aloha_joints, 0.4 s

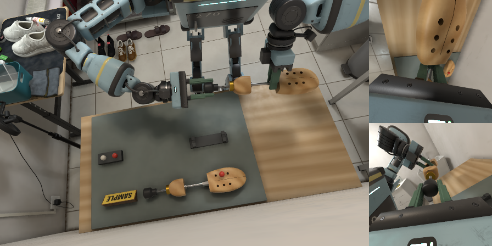R joints 125 58 -109 117 18 33 82, 452 -71 182, 0 100 0, 94 0 -34, 34. L joints 145 37 -93 128 -94 87 1, 455 120 181, 42 0 -91, 91 0 42, 15. Torso joints 332. Base. Camera 793 -101 787, -35 -8 -93, 4 99 -10
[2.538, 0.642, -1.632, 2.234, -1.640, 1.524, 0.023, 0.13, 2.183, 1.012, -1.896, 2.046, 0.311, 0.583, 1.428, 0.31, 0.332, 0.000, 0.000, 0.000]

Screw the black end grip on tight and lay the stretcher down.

[2.540, 0.643, -1.629, 2.235, -1.639, 1.525, 0.025, 0.00, 2.360, 0.967, -2.118, 2.043, 0.517, 0.641, 2.128, 0.27, 0.332, 0.000, 0.000, 0.000]
